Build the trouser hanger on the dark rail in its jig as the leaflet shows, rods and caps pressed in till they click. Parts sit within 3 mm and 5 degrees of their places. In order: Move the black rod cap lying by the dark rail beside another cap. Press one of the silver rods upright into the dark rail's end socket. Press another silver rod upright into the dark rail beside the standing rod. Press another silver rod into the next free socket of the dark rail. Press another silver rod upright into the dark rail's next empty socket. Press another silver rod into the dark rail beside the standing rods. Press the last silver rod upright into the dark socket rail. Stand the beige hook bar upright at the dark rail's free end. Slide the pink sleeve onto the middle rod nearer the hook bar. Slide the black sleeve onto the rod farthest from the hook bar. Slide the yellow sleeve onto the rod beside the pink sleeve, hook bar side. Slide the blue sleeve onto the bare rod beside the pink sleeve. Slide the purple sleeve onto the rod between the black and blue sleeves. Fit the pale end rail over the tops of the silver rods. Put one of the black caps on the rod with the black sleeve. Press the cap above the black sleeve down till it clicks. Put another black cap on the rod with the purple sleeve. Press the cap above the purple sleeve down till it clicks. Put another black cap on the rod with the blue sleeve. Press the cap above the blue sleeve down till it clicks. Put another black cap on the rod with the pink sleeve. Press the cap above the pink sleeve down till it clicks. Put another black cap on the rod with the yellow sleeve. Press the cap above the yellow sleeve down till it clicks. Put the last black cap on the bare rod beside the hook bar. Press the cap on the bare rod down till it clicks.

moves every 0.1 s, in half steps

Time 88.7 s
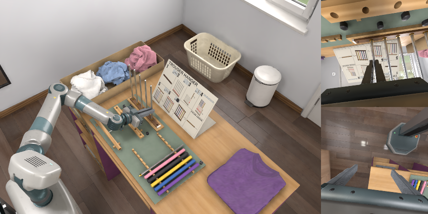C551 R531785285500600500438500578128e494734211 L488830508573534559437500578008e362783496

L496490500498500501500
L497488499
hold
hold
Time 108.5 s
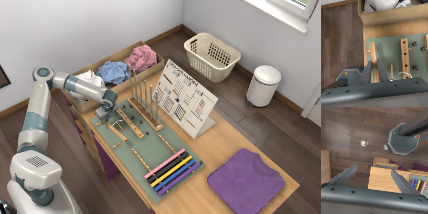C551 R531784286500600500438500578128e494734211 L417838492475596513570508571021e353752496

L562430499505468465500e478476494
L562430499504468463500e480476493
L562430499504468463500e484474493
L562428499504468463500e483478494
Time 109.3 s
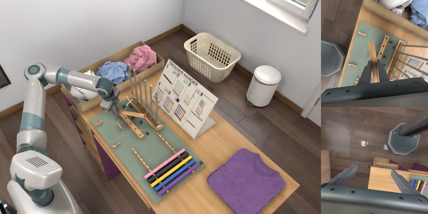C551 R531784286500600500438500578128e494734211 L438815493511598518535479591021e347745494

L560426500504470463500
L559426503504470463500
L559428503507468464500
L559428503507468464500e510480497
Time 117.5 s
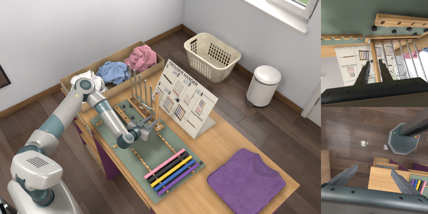C551 R531785285500600500438500578128e494734211 L489826488551539576418496557033e399766491

L488410491488532532500e431390512
L494406497489534534500
L494410497487534535500
L495406496487534535500
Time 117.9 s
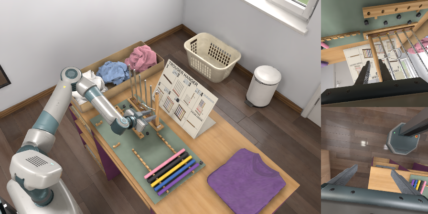C551 R531785286500600500438500578128e494734211 L488811487555554563432485572033e386748493

L494406497487534535500e437404490
L494410497489534534500
L495414498489534534500
L496420500489534534500
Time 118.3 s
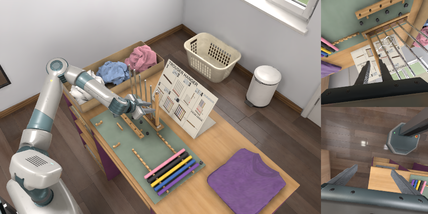C551 R531784285500600500438500578128e494734211 L488798487554567551449479583033e376734491

L498426501487534535500
L500430504487534535504
L501438506487536535500
L502444508489536534500
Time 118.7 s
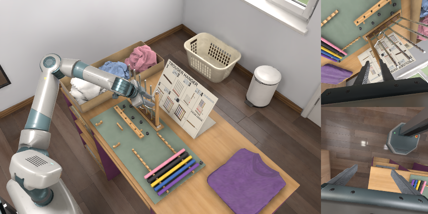C551 R531785286500600500438500578128e494734211 L488784487547582533474477594037e374725488

L505450509489536534500
L506456510490534535500
L510462513490534535500
L510468517490534535500
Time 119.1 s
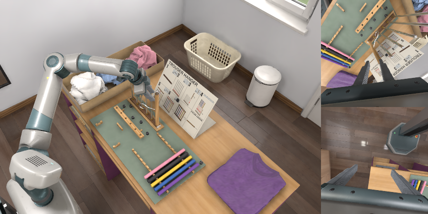C551 R531785286500600500438500578128e494734211 L489777489534592519498480598037e382722486

L511472519489534534500
L512476521489534534500
L513478523489534534500e601494463
L513484523491534533500e609498457
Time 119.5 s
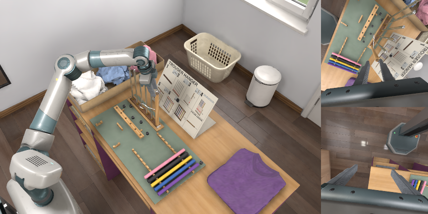C551 R531785286500600500438500578128e494734211 L492773493517598507520489597037e396721482

L513496523491532533500e610508454
L511514519493530529500e601522459
L506542515495520519500e569532479
L500564509e531536501
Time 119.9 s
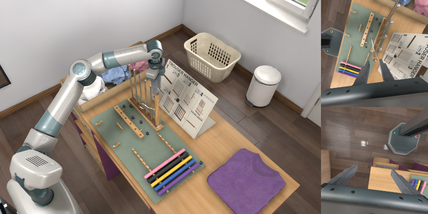C551 R531785285500600500438500578128e494734211 L494774496501600500538499592037e412723475

L496572505e506534515
L494562501
L496540500
L497518499500500500500
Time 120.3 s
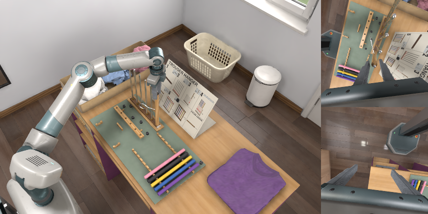C551 R531784286500600500438500578128e494734211 L494785497500600500539500592037e411728478

hold
hold
hold
hold
hold
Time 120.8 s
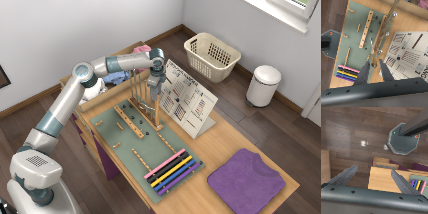C551 R531785286500600500438500578128e494734211 L494786496500600500539500592037e411728478

hold
L497498499500500500480
hold
hold
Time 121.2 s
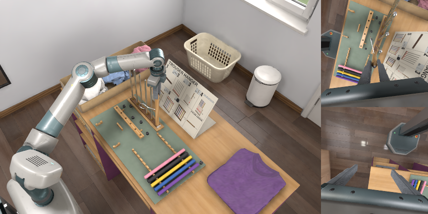C551 R531785286500600500438500578128e494734211 L494786496500600500539500592021e412728478

hold
L496498500500498500500
L496498500500480500500
L496498500500458500500
L496500500500430500500
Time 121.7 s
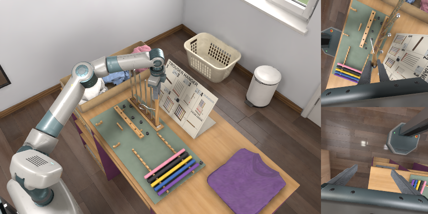C551 R531785286500600500438500578128e494734211 L494786496499600500530500595021e412728478

L496500500500410500500e505490493
L496500500500398500500
L497498502500392500500
L498498501500390500500
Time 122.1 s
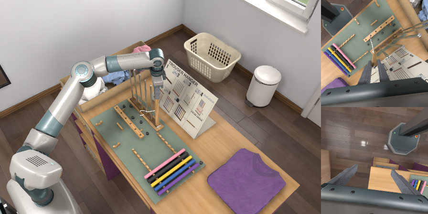C551 R531785285500600500438500578128e494734211 L494786496500600500476500597021e411726477

L498498501500388500500e506488490
L497498499500390500500
L496498500500390500500
L496498500500390500500e504488491
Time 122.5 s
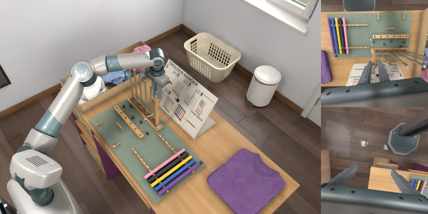C551 R531785286500600500438500578128e494734211 L494786496499600500428500569021e412724476

L497498499500388500500
L497498499500388500500
L497498499500390500500e507488489
L497498499500390500500
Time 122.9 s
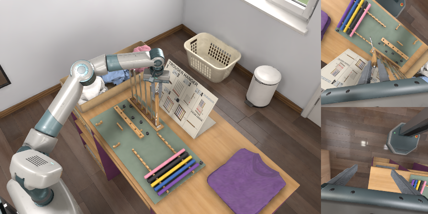C551 R531785286500600500438500578128e494734211 L494786497499600500400499504021e412722475

L497498499502392499500
L497498499502408499500e504488491
L497498499499430498500
L497498499499458498500
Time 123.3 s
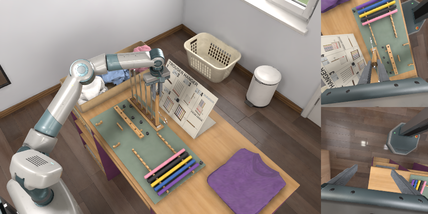C551 R531785286500600500438500578128e494734211 L494786496500600500413500451021e412719473

hold
hold
hold
hold
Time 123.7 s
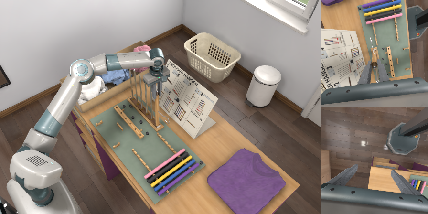C551 R531785286500600500438500578128e494734211 L494786496500600500418500443021e412719473

L497498499500500500517
hold
hold
hold
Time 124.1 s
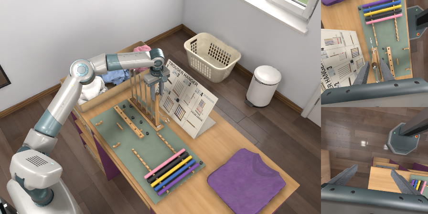C551 R531785285500600500438500578128e494734211 L494786496500600500418500443038e412719473

hold
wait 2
L496478500
L496452500
L497418495500502500500e515472473
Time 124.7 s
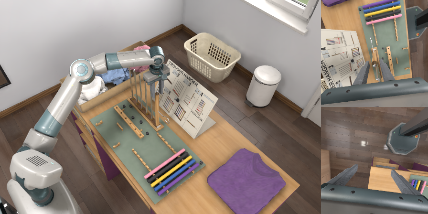C551 R531785286500600500438500578128e494734211 L494781497500600500418500443038e412718473

L497404486497508499500e519468469
L497442463496520500500
L499498441491534500500
L499552425489544501500
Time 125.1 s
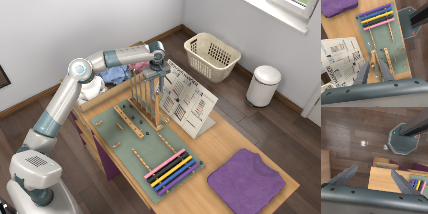C551 R531785285500600500438500578128e494734211 L495774490500600497411498454038e413714469

L498576420488548502482
L497582417488548502500
L497582414488548502500e508532514
L496582412487548501500e513532511
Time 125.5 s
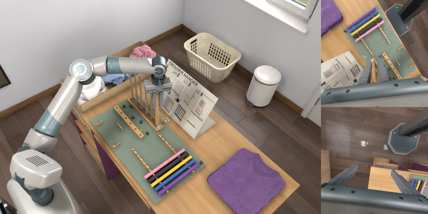C551 R531785286500600500438500578128e494734211 L495788476496599491402494481020e412719473

L497582414487548501500
L497582417487548501500
L497582417487548501500
L497582417485548502500
